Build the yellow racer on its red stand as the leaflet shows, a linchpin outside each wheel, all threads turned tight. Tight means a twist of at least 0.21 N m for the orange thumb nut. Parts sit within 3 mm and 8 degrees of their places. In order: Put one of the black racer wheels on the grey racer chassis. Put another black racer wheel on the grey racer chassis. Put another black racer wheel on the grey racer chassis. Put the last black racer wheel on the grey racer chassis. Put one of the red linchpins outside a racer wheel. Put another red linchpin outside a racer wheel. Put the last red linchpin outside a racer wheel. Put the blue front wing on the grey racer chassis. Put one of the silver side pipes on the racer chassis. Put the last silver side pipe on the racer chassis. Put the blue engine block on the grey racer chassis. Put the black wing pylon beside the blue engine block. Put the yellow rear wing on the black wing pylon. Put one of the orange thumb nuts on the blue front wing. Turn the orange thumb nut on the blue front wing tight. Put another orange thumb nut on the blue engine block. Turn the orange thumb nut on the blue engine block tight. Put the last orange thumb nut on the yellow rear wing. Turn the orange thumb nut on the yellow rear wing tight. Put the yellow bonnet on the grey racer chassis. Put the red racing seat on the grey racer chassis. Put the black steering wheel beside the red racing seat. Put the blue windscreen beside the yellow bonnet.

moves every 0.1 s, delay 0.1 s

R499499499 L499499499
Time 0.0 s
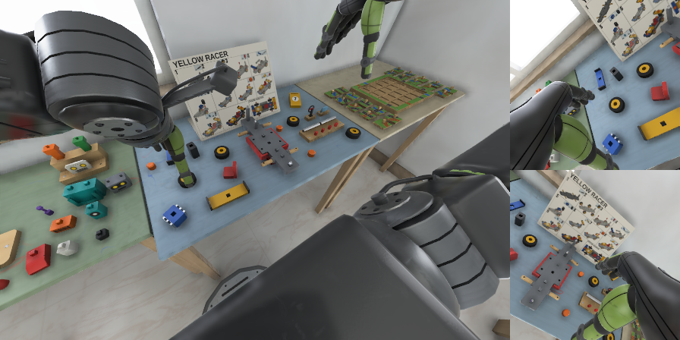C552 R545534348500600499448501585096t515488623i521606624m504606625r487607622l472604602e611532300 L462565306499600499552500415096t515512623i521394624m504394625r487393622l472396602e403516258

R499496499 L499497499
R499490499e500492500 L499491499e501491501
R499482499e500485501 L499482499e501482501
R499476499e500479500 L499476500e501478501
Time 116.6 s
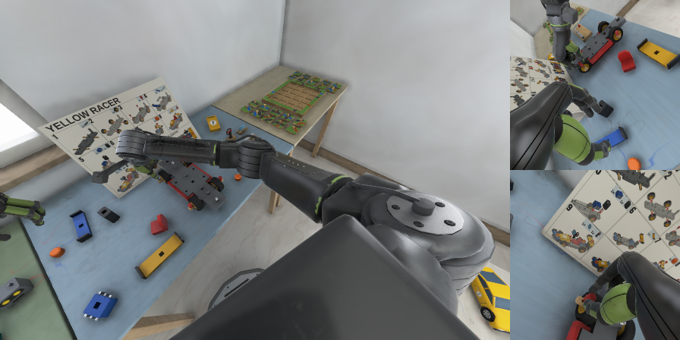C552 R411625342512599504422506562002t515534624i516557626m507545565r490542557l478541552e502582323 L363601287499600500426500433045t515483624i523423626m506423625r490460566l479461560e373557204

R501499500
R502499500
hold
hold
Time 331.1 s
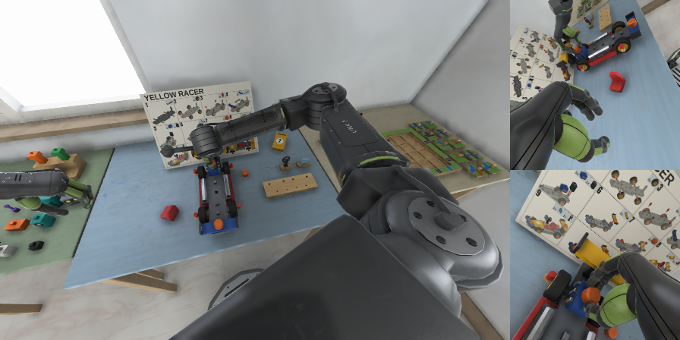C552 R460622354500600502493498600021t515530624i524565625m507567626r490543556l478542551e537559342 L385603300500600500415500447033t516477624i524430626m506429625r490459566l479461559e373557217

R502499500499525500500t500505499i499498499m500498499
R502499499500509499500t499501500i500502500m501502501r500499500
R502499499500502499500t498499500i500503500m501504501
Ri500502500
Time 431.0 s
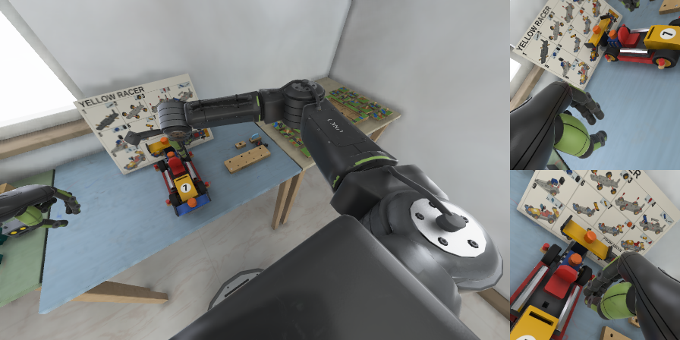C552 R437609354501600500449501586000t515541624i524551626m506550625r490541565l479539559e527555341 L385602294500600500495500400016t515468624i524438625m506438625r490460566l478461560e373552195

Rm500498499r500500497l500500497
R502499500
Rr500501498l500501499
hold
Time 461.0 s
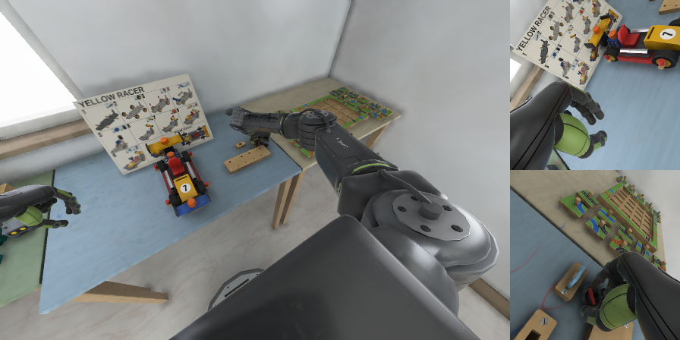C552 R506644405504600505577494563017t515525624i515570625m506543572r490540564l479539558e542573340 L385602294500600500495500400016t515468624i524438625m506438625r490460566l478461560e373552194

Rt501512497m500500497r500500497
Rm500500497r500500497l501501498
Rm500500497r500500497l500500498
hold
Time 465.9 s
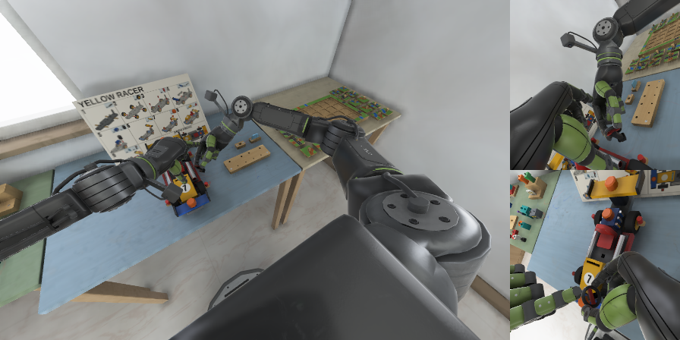C552 R457606339468538413433556549018t515525624i515570625m506545562r490543556l478541551e559578337 L455593331513589543475545415070t515512623i516397625m506457576r490460566l478461560e382566242

R500499499500498499500 L504498494502506512500
R499498499500495499500 L506497491502509517500t501492502i500503501
R499499500500492498500 L506498490502510519500t500488502i500508502m500500498r500500499l501500498
R498499500501490497500 L506498492503510520500t500494500i500504500m500499500r500500501l501500500
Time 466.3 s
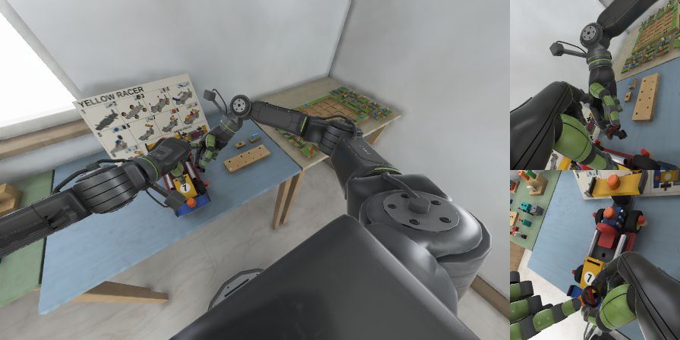C552 R457606339474538411431557544018t515525624i515570625m506545562r490543556l478541551e555577338 L456593328500589545457541419063t515506625i515400625m506457574r490460566l478461560e382559244

R497499499501488497500 L506499493503510520500i500502499
R497499499501487496500 L507501494502510520500t500499499i500501499m500500501r500500501l500500501
R497499499502486496500 L508503495502511521500t500498500i500502500
R498498499502486496500 L509503497503511523500t500486501i500513501m500500498r500500498l500500498e511478517
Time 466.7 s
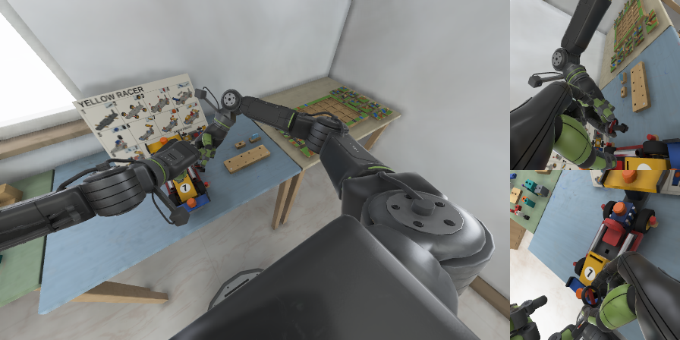C552 R456606339493539408427561532018t515525624i515570625m506545562r490543556l478541551e544575339 L458594326480584551435527429055t515501624i515405625m506456575r490460567l479461560e385552249

R498498499501486496500 L509504499503511523500t500496500i500505500m500500499r500500499l500500499e513479518
R498499499501487497500 L509505500503512523500t500497500i500503500m500500501
R498500499501489497500 L508506500502512523500t500500499i500500499m500500501r500500501l500500501
R498498499501492498500 L508505500502511522500t500488500i500512500m500500498r500500499l500500499
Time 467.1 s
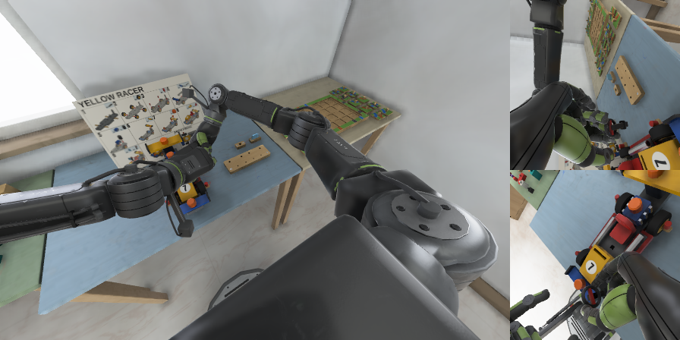C552 R456606339514540409425564517018t515525624i515570625m506545562r490543556l478541551e532572339 L461596326462571560417503444045t515494625i515412626m506456574r490460565l479461559e391544257

R499499498501494499500 L508506499503510521500t500496500i500504500m500500499r500500501l500500501
R500499499501496499500 L505505500503509518500t500496500i500505500m500500501
L502505503501507513500t500496499i500505499m500500501r500499500l501500500
L499505505500504507500t501486498i501515498m500500498r500500497l501499498
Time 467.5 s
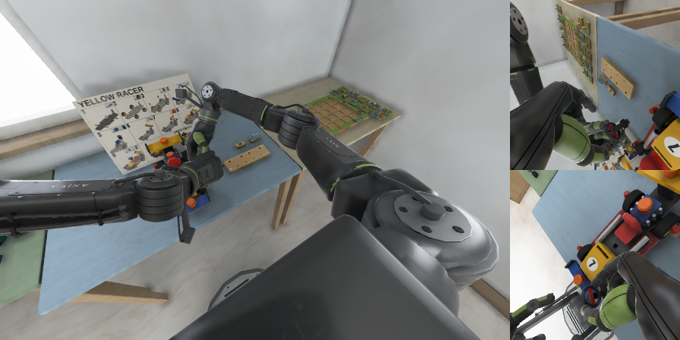C552 R456606339522540411425566511018t515525624i515570625m506545562r490543556l478541551e528571339 L463598327453555569412480456035t515487624i515419626m506456574r490460566l478461560e397540263

L496505506500502503500t500497500i500503500m500500501r499500500l501500500
L496504504t501491499i501509499m500500499r499500500l500500499
Lt499504501i499495501m500500501r500500502l500500501
Lm500500501
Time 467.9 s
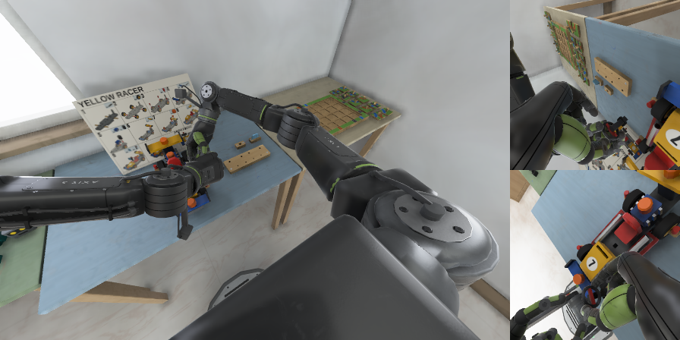C552 R456606339522540411426566512018t515525624i515570625m506545562r490543556l478541551e528571338 L462600330452553570412475459019t516477624i516430625m506456573r490460565l479461559e397540263

hold
Lt500502500
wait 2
L501499499
hold
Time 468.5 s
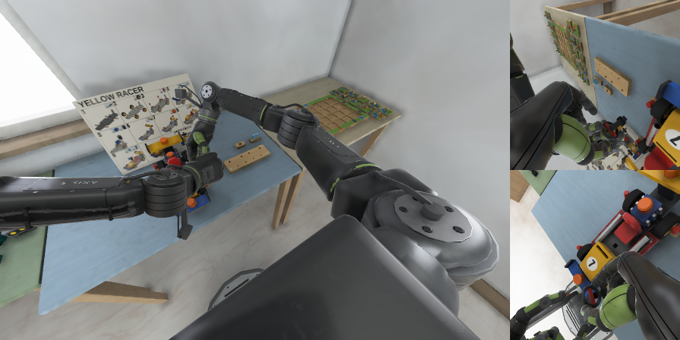C552 R456606339522540411426566512018t515525624i515570625m506545562r490543556l478541551e528571339 L462600330452553570412476459028t515483624i515424626m506457574r490460566l479461559e397540263

hold
hold
L496502503500500499500
L492506507500500498500
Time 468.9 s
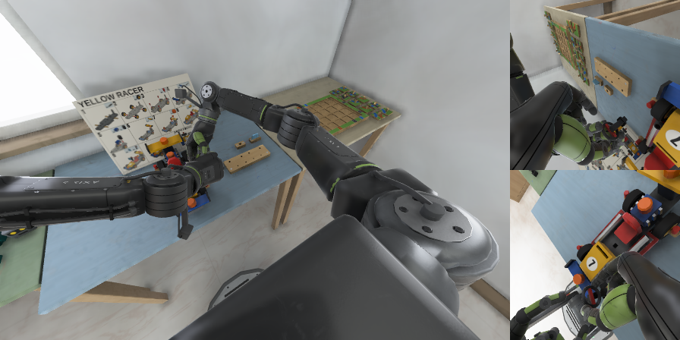C552 R456606339522540411425566512018t515525624i515570625m506545562r490543556l478541551e528571339 L462601330453554570412476459028t515483624i515424626m506457574r490460566l479461559e397541263

L491508508e496504497
L492507508500500499500
L493505507
L494505506
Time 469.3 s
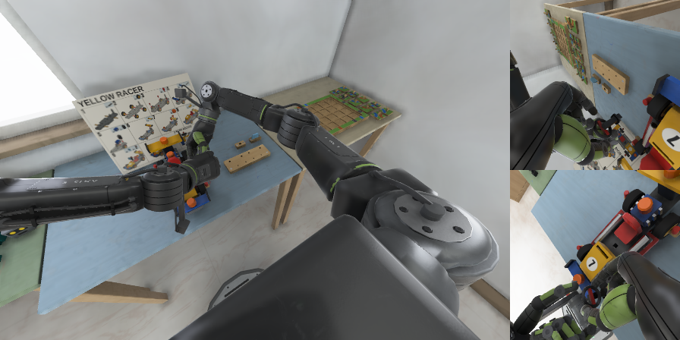C552 R456606339522540411426566512018t515525624i515570625m506545562r490543556l478541551e528571339 L458604334453555570412478459028t515483624i515424626m506457574r490460566l479461559e396542262

L497503503
hold
Rt502511498i501487497 L500499499
Lt500494500i500506500
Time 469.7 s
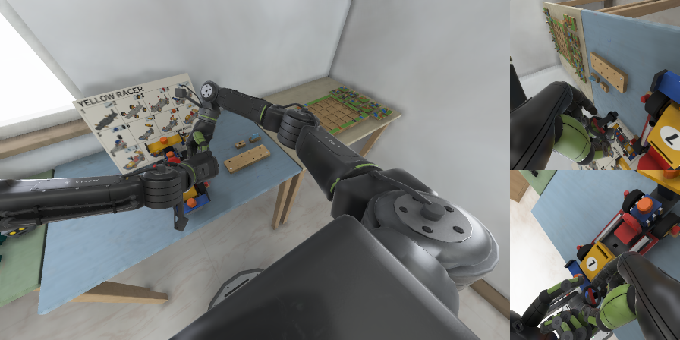C552 R456606339522540411426566512018t515525624i515570625m506545562r490543556l478541551e528571339 L458605336454555570412478459028t515483624i515424626m506457574r490460566l479461559e396543262

Lt500498500i500502500
Lt501493499i501507499m500500499r500500499l500500499
Lt500496500i500506500m500499500l500500501
Li500502500m500500501
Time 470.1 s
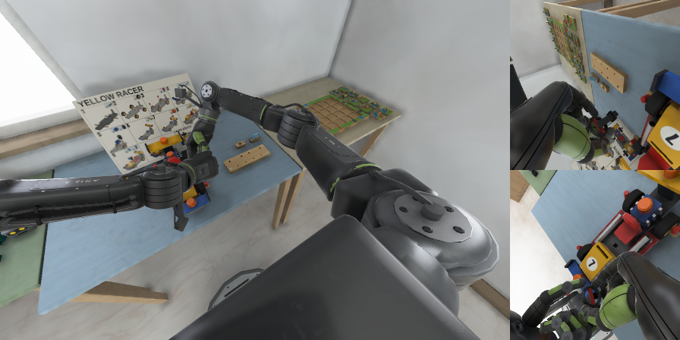C552 R456606339522540411425566512018t516525624i515570625m506545562r490543556l478541551e528571339 L458605336454555570412478459020t515477624i515429625m506456574r490460566l479461559e396543262

Lt500501500m500500501
Lt500496499i501506498m500500499r500500499l500500499
Lt500491498i501511497m500500497r500500497l501500497
Lt501489497i502512497m500500497
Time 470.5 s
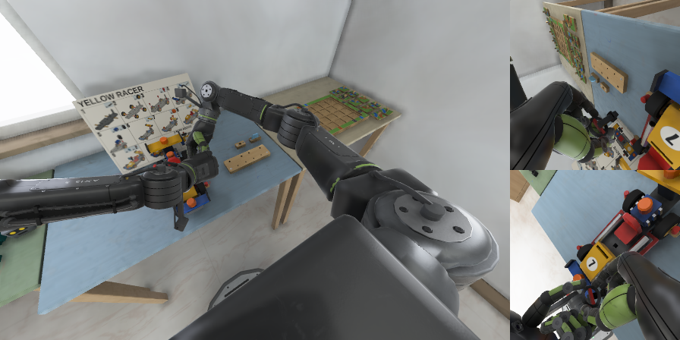C552 R456606339522540411425566512018t516525624i515570625m506545562r490543556l478541551e528571339 L458605336454555570412478459018t515476624i515430625m506456573r490460564l479461559e396543262

Lt501488498i501512498m500500497r500500497l501499497
Lt501489498m500500497r500500497
Lm500500497l500500498
Lm500500497r500500497l500500498
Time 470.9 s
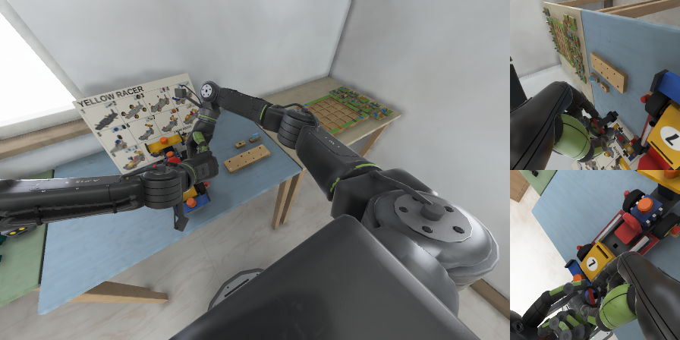C552 R456606339522540411425566512018t516525624i515570625m506545562r490543556l478541551e528571339 L458605336454555570412478459017t515475624i515430625m506456568r490460561l479460555e396543262

Rt500509498i502490498
Rt500503499i501497499 Lm500500497r500499497l500499498
Rt500499500i500501500
Rt500497500i499503500 Lm500500497l500499498
Rt500495500i499504500
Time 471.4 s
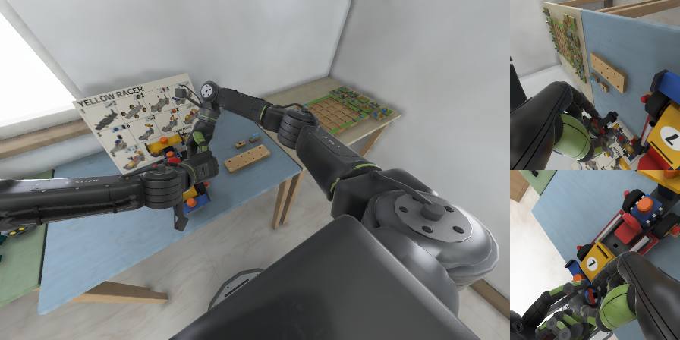C552 R456606339522540411425566512020t515524624i515572625m506545562r490543556l478541551e528571339 L458605336454555570412478459017t515475624i515430625m506456565r490459557l478459553e396543262

Lm500499498r500499499l500499498
Ri500502500m500499503r500499502l500499501
Rt500498500m500499504r500498502l500499502
R500498500t500498500r500499502 Lr499499499
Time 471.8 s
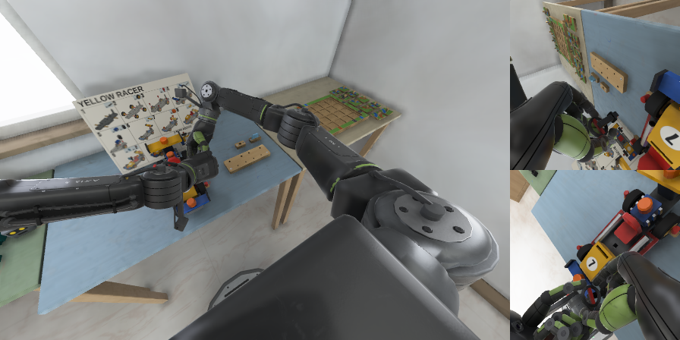C552 R456606339522540411426566512025t515520624i514575625m506544565r490542558l478540552e528571339 L457605336454555570412478459018t515476624i515430625m506455563r490458556l478458551e396543262

R498496505r500500502
R496493512l501500501
R496491516m500499503r500500502l501500502
R498492516500502500500m500499505r500498503
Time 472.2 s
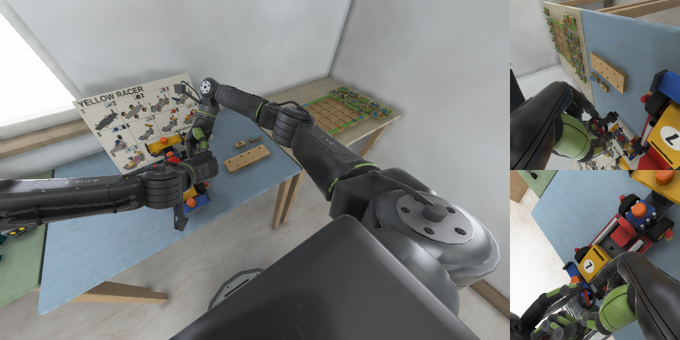C552 R455603344522540411425566511026t515519624i514575625m506544567r490542560l478540554e522568338 L457605336453555570412478459018t515476624i515430625m506455563r490458556l478458551e396543262

R504500515496508500500m500500506r500498504l500500502
R512507514492515500500e516507502
R519513512490520500500r500500502l500500502e533515506
R521515510489521500500m500500502r500500502
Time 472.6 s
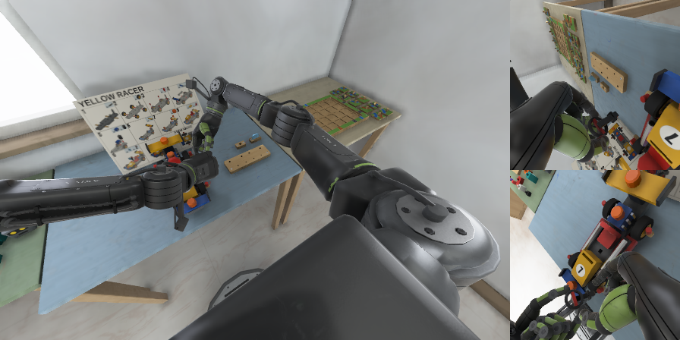C552 R459606351503531405429567520026t515519624i514575625m506544573r490540564l478540556e529571339 L458606336454555570412478459018t515476624i515430625m506455563r490458556l478458551e396544262

R519516508489520501500l500500502
R516513506490518501500
R509507503494511500500r500501501
R503501500l501499502
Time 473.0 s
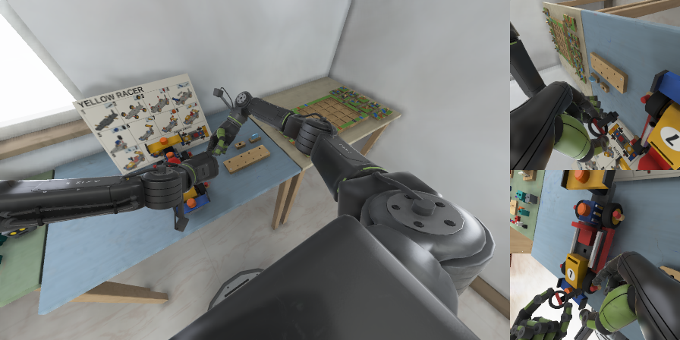C552 R464612354479518404434570527026t515519624i515575625m506544574r490540565l478540558e542578338 L457606336454555570412478459018t515476624i515430625m506455563r490458556l478458551e395544262

hold
R499499498
hold
hold
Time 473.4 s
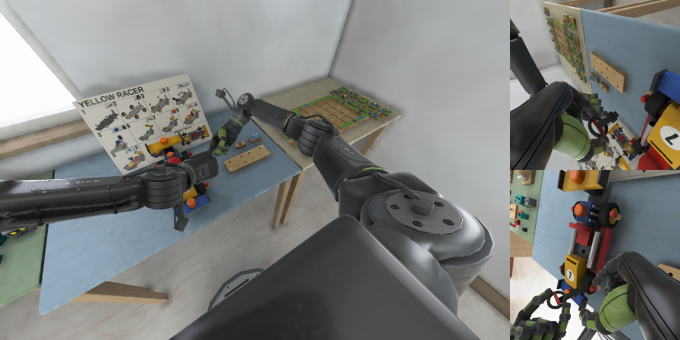C552 R464612354479518404434570527026t515519624i515575625m506544574r490540566l479539560e543578338 L457606336454555570412478459018t515476624i515430625m506455563r490458556l478458551e395544262

hold
R501498498
hold
Lt500489498i502512497r500499500
hold
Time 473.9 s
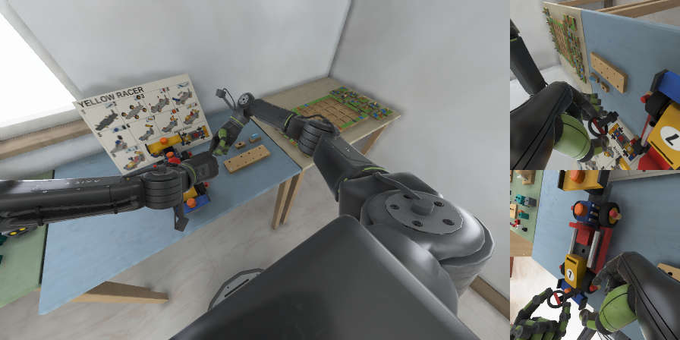C552 R464612354479518404434570527026t515519624i515575625m506544574r490540566l479539560e543578338 L457606336454555570412478459018t515476624i515430625m506455563r490457556l478458551e395544262

hold
R499499498 L489498503494497499500
L478496507487493498500
L474495509485492498500
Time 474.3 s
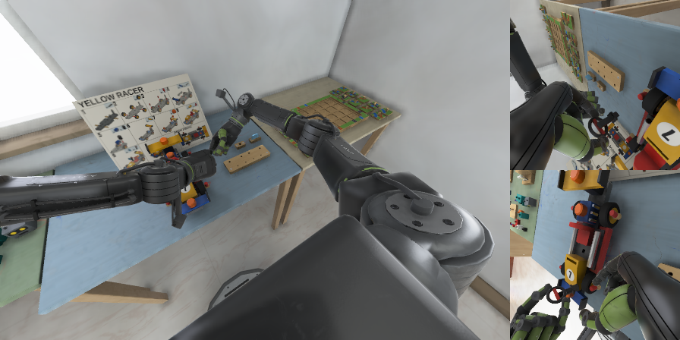C552 R464612354479518404434570527026t515519624i515575625m506544574r490540566l479539560e543578338 L453606337451562561414474457018t515476624i516431625m506455563r490457556l478458551e396539261

L474495508485492498500
L473495509485492498500
L473495509485492497500
L474498508486492497500
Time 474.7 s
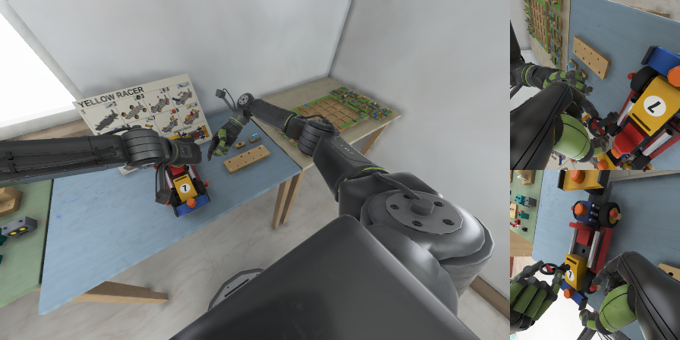C552 R464612354479518404434570527026t515519624i515575625m506544574r490540566l479539560e543578338 L441605341447575539418466453018t515476624i516431625m506455563r490457556l478458551e399530261

L476500507487492498500
L482507505489494498500e507505508
L489513503493496498500e505508507
L495516500497498500500e502513506
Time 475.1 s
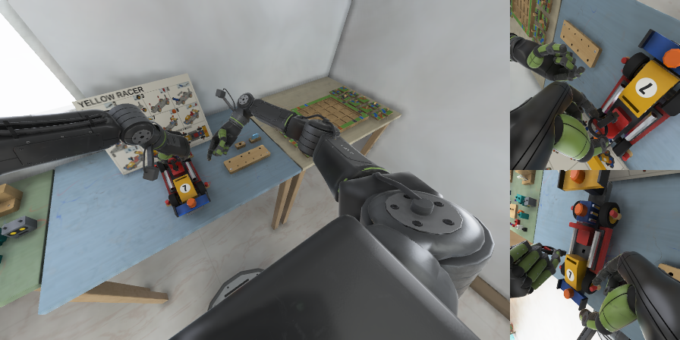C552 R464612354479518404435570527026t515519624i515575625m506544574r490540566l479539560e543578338 L433608343446582522421461452018t515476624i516431625m506455563r490457556l478458551e401531264

L498516498e500513504
L499510498e501507503
hold
hold
